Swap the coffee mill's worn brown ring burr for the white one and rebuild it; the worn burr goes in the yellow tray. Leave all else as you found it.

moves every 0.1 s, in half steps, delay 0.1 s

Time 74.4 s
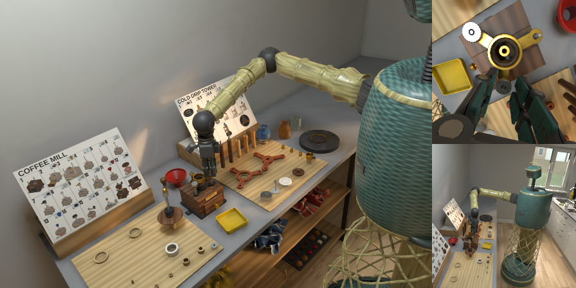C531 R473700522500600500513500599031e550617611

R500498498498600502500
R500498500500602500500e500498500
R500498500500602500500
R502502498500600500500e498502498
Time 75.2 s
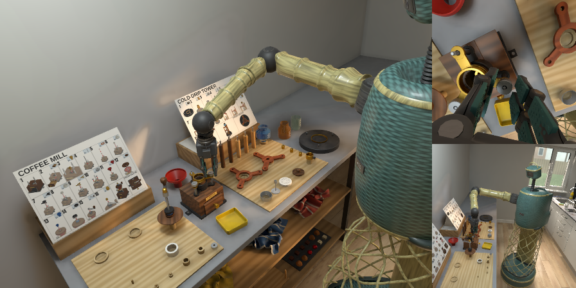C531 R473700522500600500600500494031e550616611

hold
hold
R500500500500500500500
hold
R500500498502500500489
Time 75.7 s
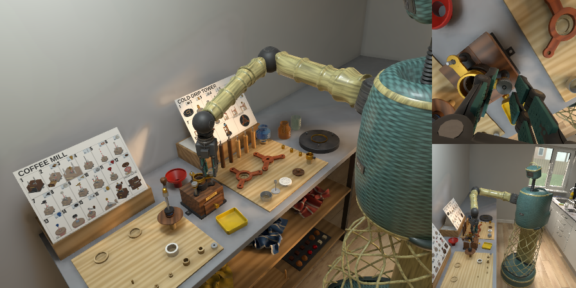C531 R473700522500600500599500483031e550616611

hold
R502498498500480500500
R500498500500440500500e500506500
R500498500500408500500
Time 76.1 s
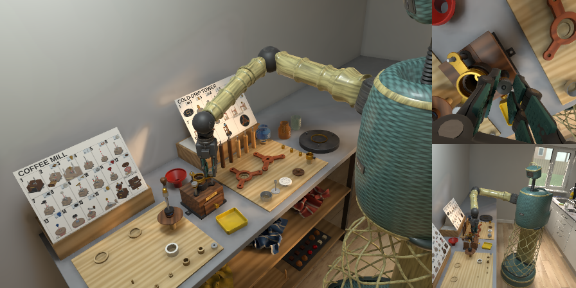C531 R473700522500600500600500494023e550616611

R500498500500398500500e500504500
R500498500502396500500
R500498498502396500500e498502498
R500498498502396498500
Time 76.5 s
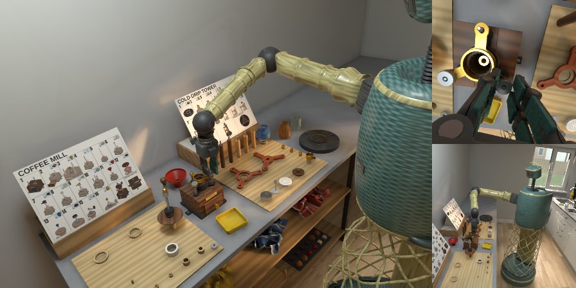C531 R473700522500600500577500564023e550616611

R500498500500396498500e500502500
R500498500500398500500
R500498500500398500500e500504500
R500498500502396500500
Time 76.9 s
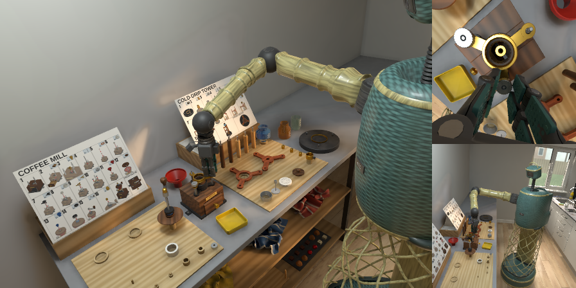C531 R473700522500600500510500599023e550616611

R500498498502396500500e498502498
R500498498502396500500
R500498500500396500500e502500502
R500498500500396500500e502502502
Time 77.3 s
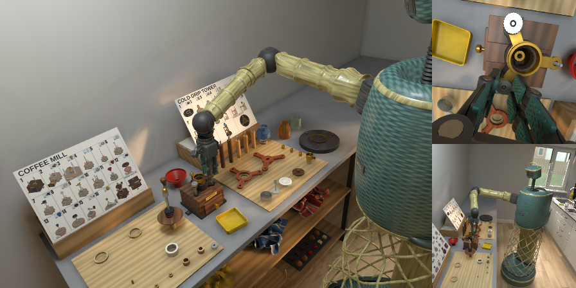C531 R473700522500600500438500578023e550617611

R500498500500396500500e500506500
R500498500502396500500
R500498500502396500500e500500500
R500498500502396500500
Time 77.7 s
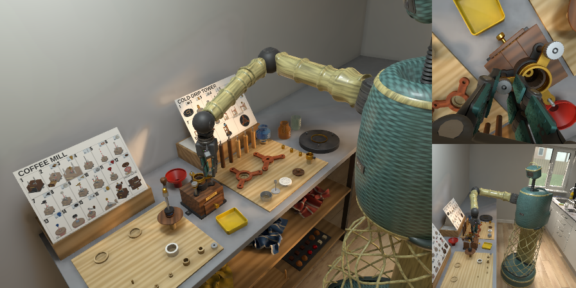C531 R473700522500600500401500512023e550617611

R500498500500396498500e500500500
R500498500500396498500e498504498
R500498498502398500500
R500498498502396500500e498502498
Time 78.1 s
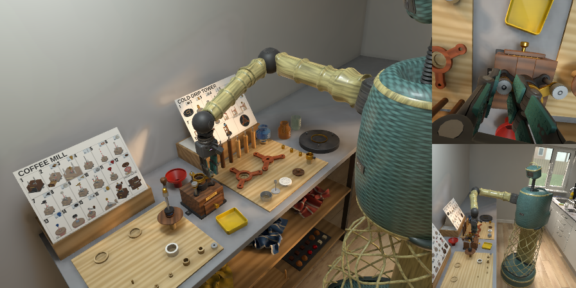C531 R473700522500600500421500439023e550617611

R500498500500396500500
R500498500500396500500e502502502
R500498500500396500500
R500498500502396500500e498502498
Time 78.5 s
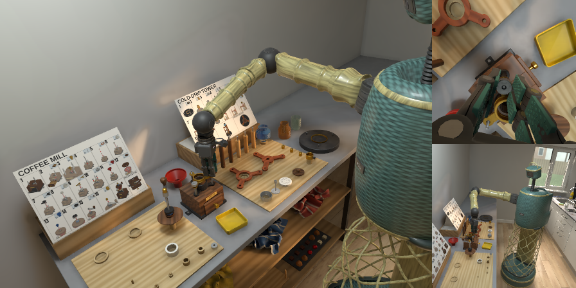C531 R473700522500600500486500401023e550617611

R500498500502400500500
R500498500500432500500
R500498500500472500500
hold
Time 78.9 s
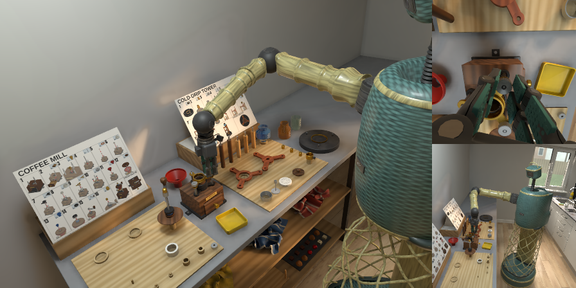C531 R473700522500600500544500410023e550617611

hold
R500498500500512500510e500506500
R500498500500528500508
R500500498500558500500
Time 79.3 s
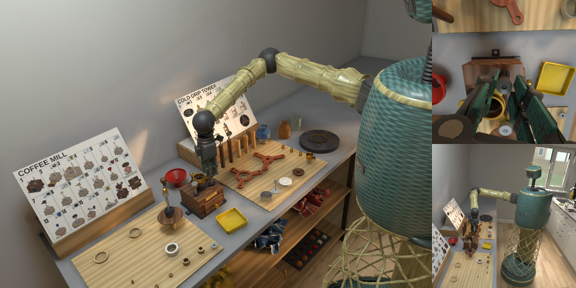C531 R473700522500600500538500408033e550617611

R502500498500586500500e498500498
R502500498500598500500
R500500500500600500500e500500500
R500500500500602502500e500504500
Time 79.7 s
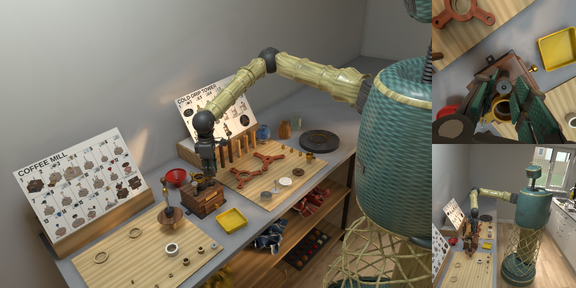C531 R473700522500600500477500403031e550617611

R500498498500602502500
R502498498500602500500e500496500
R502500498500602500500
R500500498500600500500e498502498
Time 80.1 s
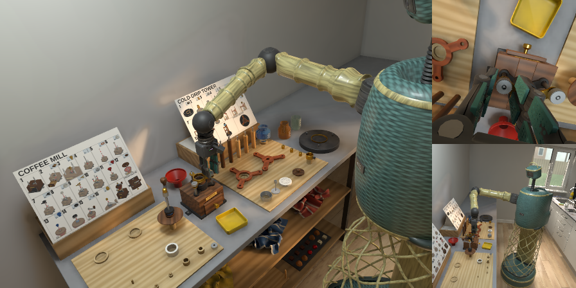C531 R473700522500600500416500446031e550617611

R500498498500600502500
R500498500500602502500e500502500
R500498498498602502500
R500500498498602500500e500500500
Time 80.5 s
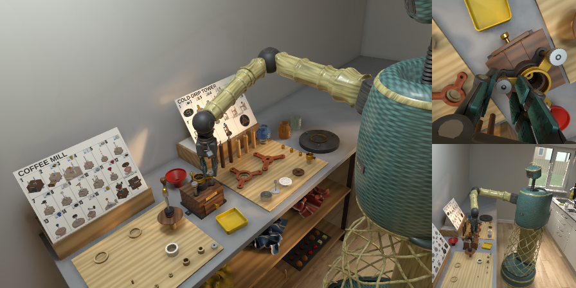C531 R473700522500600500402500518031e550617611

R500500500500600500500e498502498
R500498500500600500500
R502498498500602500500e500500500
R502498498500602502500
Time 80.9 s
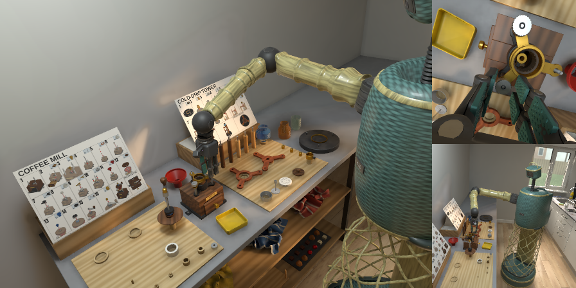C531 R473700522500600500441500581031e550617611

R500500498500602502500e500500500
R500498498498600500500
R500500500498600500500e500502500
R500498500500602500500
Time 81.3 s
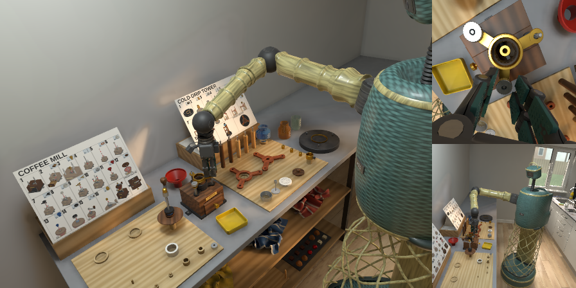C531 R473700522500600500513500599031e550616611

R502500500500602500500e500502500
R500500498500602502500
R502500498500600502500e500502500
R500498498500600500500
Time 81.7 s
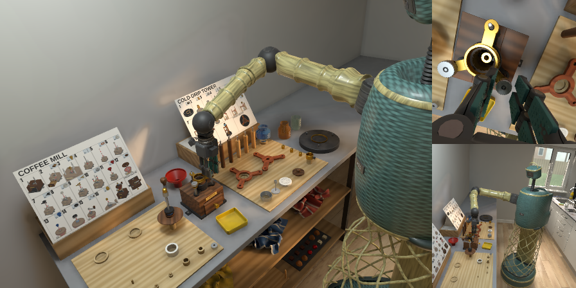C531 R473700522500600500578500563031e550616611

R502500500498600500500e500504500
R500498500498602502500
R502500500500584500500e500502500
R500498498500544500500
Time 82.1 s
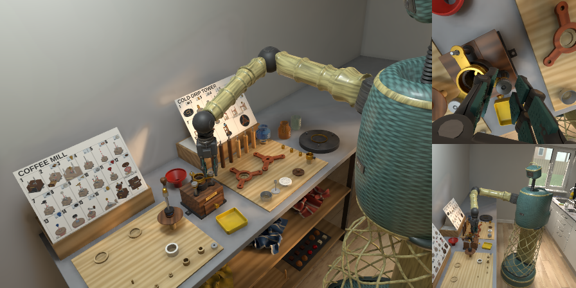C531 R473700522500600500600500494031e550616611

hold
hold
hold
R500500500500498500489
R500500498500492500500
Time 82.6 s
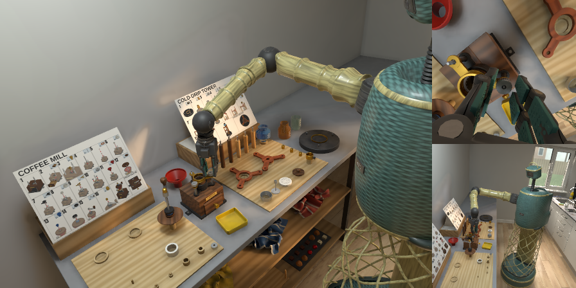C531 R473700522500600500599500483031e550616611

R500500498500458500500
R500500498500418500500e500500500
R500500498502400500500
R500500498502396500500e498504498
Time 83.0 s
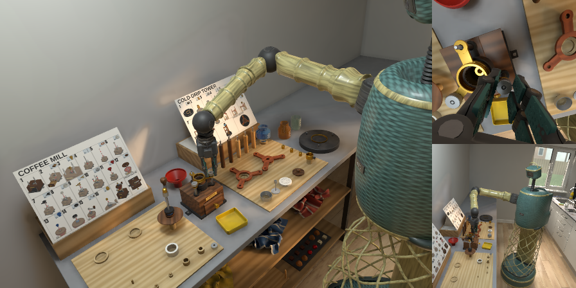C531 R473700522500600500597500523023e550616611

R500500498500396500500
R500500498500396498500e502504504
R502500498502396498500
R502500498502396500500e500500500
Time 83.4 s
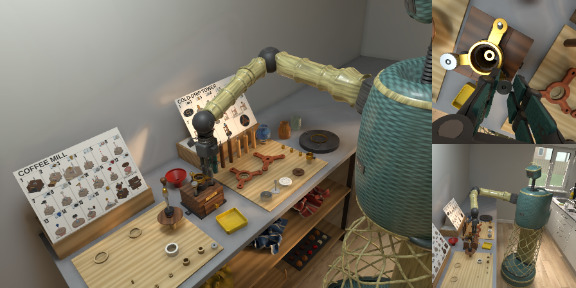C531 R473700522500600500553500585023e550616611

R502500498502396500500e500504500
R502500500500396498500
R500500500500396498500e500500500
R502500500502396500500e500504500
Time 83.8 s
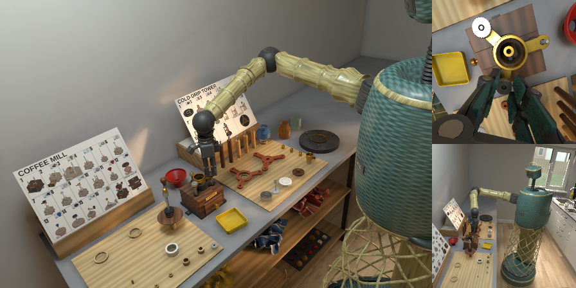C531 R473700522500600500479500598023e550616611

R500500500502396500500
R500500500502396500500e498502498
R500500500500396500500
R500500500500396500500e502502502
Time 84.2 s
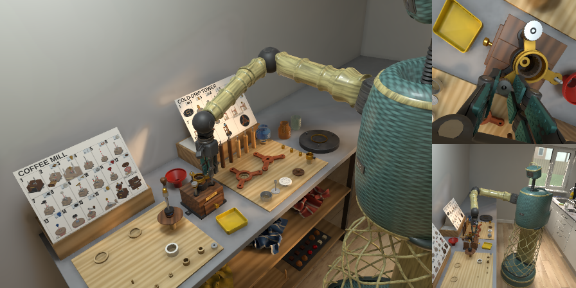C531 R473700522500600500417500555023e550617611

R500500500502396500500e500502500
R500500500502396500500e498504498
R500500500502398498500
R500500500502398498500e498502498
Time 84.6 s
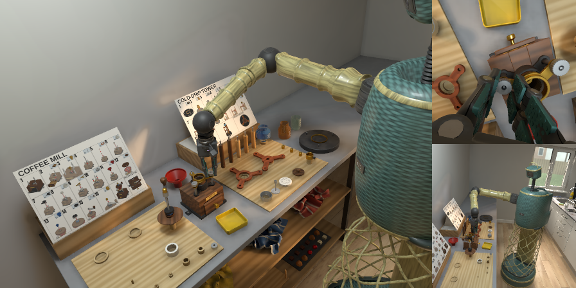C531 R473700522500600500402500481023e550617611

R500500500502396500500
R500500500500396500500e500504500
R500500500500396500500
R500500500500396500500e500506500
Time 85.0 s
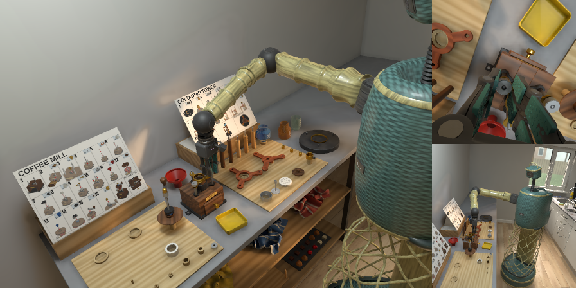C531 R473700522500600500443500418023e550617611

R500500500502396500500
R500500500502396500500e500502500
R500500500502396498500
R500500498502416498500e496502496
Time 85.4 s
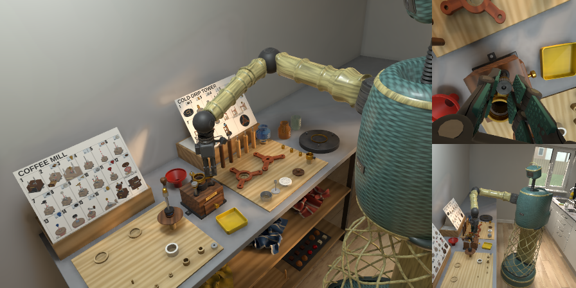C531 R473700522500600500517500401023e550617612

R500500498500456500500
hold
hold
hold
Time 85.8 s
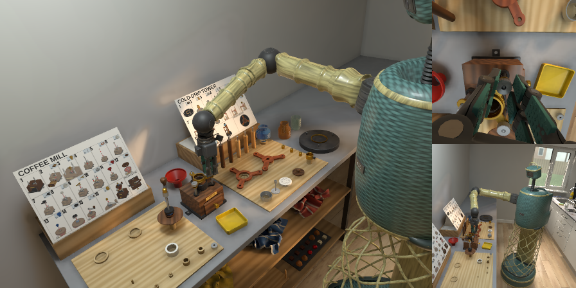C531 R473700522500600500544500410023e550618611

hold
R500500498500512500510
R500500498500528500508
R500500498500558500500e498500498
R500500500500586500500
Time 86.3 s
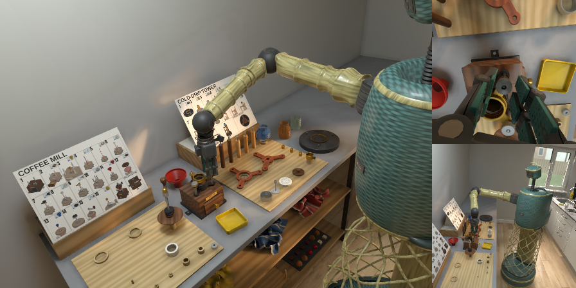C531 R473700522500600500530500405031e550617611

R500500500500598502500e500502500
R502500500500600502500
R502500498500602500500e500502500
R500498498500602500500
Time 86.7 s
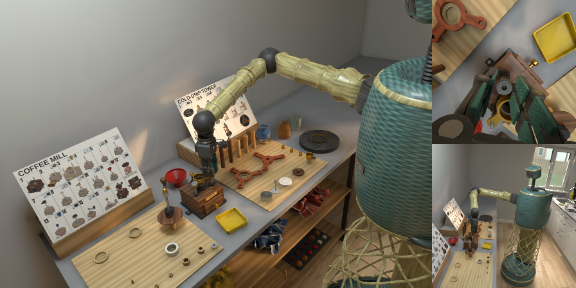C531 R473700522500600500459500409031e550617611

R500498498500602502500e500498500
R500498500500602502500
R502500500498602502500e502502502
R500500498498600500500
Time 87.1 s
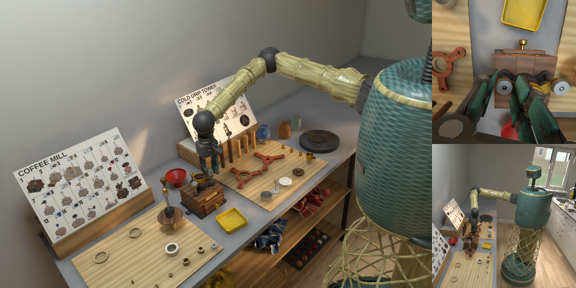C531 R473700522500600500407500463031e550617611

R500500498500600500500e498502498
R500498498500600500500
R500498498500602502500e500500500
R500498500500602502500
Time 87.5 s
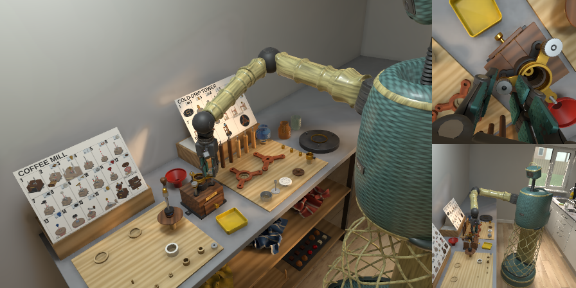C531 R473700522500600500407500536031e550617611

R502500500500602500500e502504504
R500500498498602500500
R500500498500602500500e498502498
R500500500500602500500
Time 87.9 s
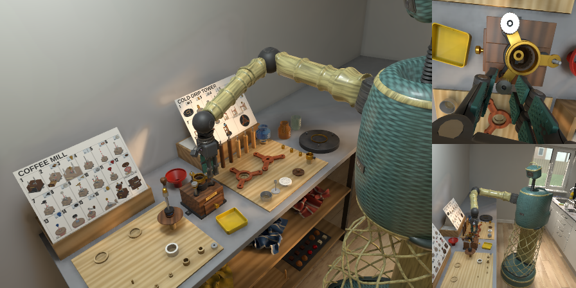C531 R473700522500600500458500591031e550617611

R500498498500600502500e500500500
R500498498500600502500
R502500500498600500500e502500502
R500500500498602500500
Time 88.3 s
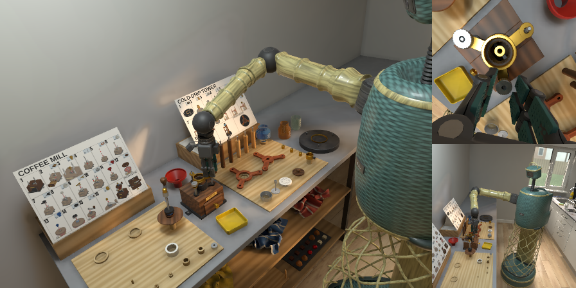C531 R473700522500600500531500595031e550617611

R502500500500602500500e498502498
R500498498500602502500
R500500498500602502500e500500500
R500500498500602500500
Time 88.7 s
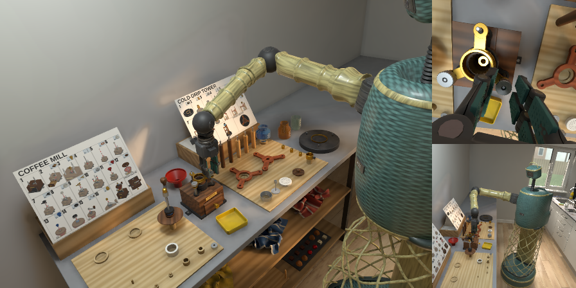C531 R473700522500600500588500547031e550616611

R502500498498602500500e500504500
R500498498500582502500
R502500500500542500500
hold
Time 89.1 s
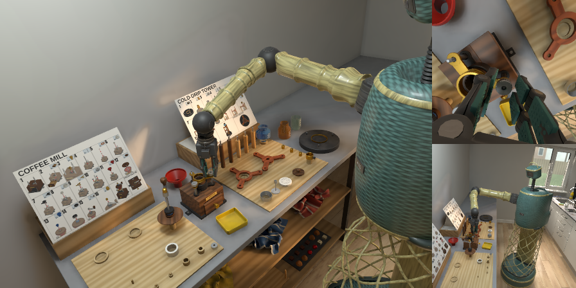C531 R473700522500600500599500484031e550616611

hold
R500500500500500500489
hold
hold
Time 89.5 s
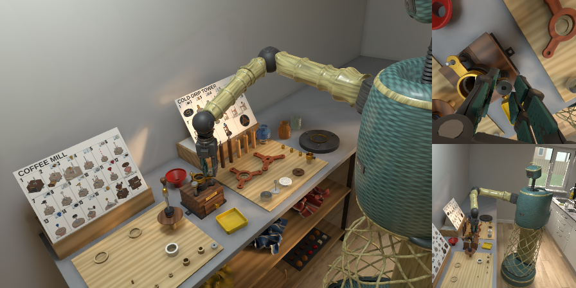C531 R473700522500600500599500483023e550616611

hold
R500500498500494500500
R500500498500460500497e500502500
R500500498500422500500
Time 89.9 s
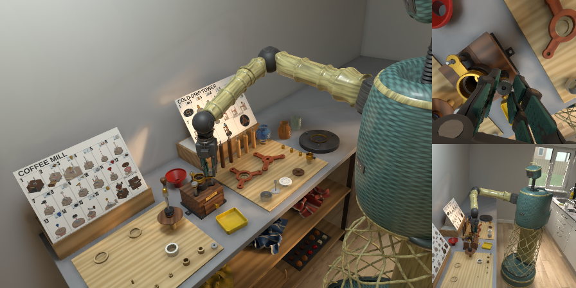C531 R473700522500600500599500488023e550616611

R500498498500402500500e500502500
R500498498502396500500e502506504
R502498498502396500500
R502498498500396500500e502500502
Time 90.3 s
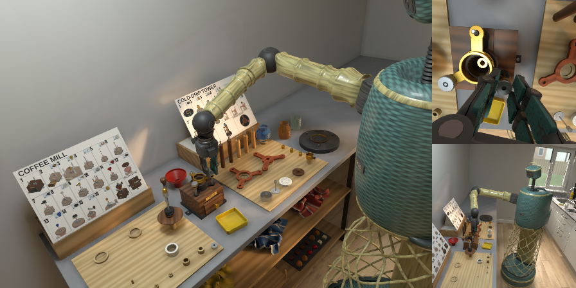C531 R473700522500600500582500557023e550617611

R502498498500398498500
R502498498502398498500e498504498
R502498498502396500500
R502498500500396500500e502502502
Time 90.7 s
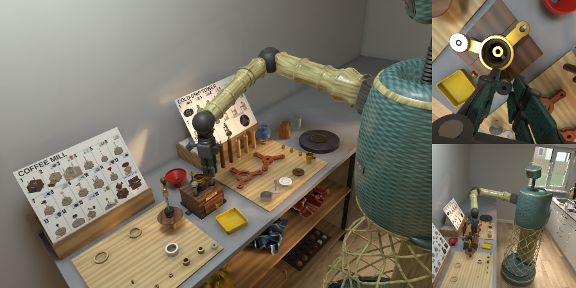C531 R473700522500600500520500598023e550617611

R502498500500396498500
R502498500502396498500e498500498
R502498500502396500500
R502498500502396500500e500502500
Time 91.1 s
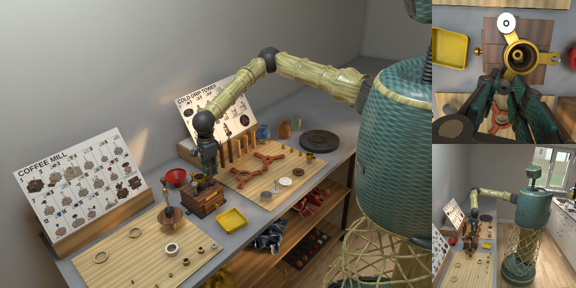C531 R473700522500600500445500584023e550617611

R500498500502396500500
R500498500502396498500e500506502
R500498500502396498500
R500498500500396500500e502502502
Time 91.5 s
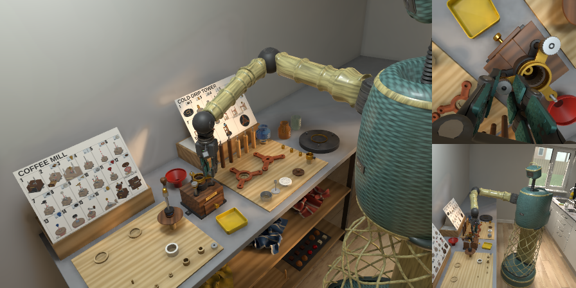C531 R473700522500600500402500521023e550617611

R500498500500396500500
R500498500502396500500e500502500
R500498500502396500500
R500498500502398500500e500502500
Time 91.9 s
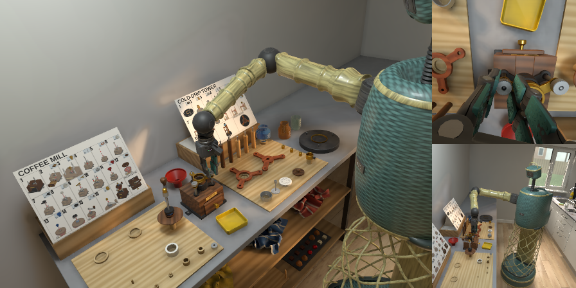C531 R473700522500600500415500447023e550617611

R500498500502396500500
R500498500502396498500e498502498
R500498500502398498500
R500498500500396500500e500504500
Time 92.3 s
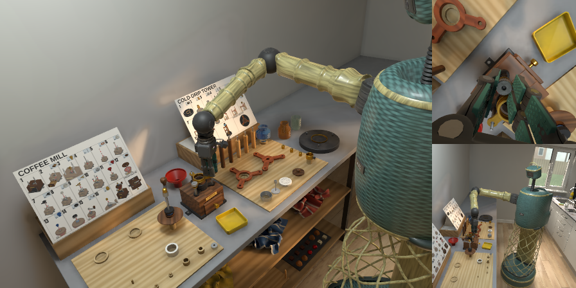C531 R473700522500600500476500403023e550617611

R500498500500396500500
R500498500502412500500
R500498500502452500500e500502500
hold
